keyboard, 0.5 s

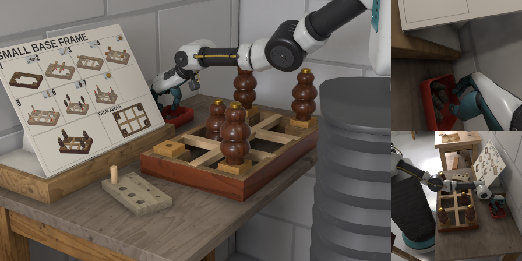R -92 516 1648, 0 88 47, -100 0 0, 24, tips 16 27 124, 24 66 126, 6 66 125, -10 41 59, -22 40 53. Base. Camera 566, 0 34 94, 100 1 0

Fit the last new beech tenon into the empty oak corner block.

> d1 r25 z7 thumb -1 -3 0 index 0 3 -1 middle 0 3 0 ring 0 0 4 little 0 -1 4
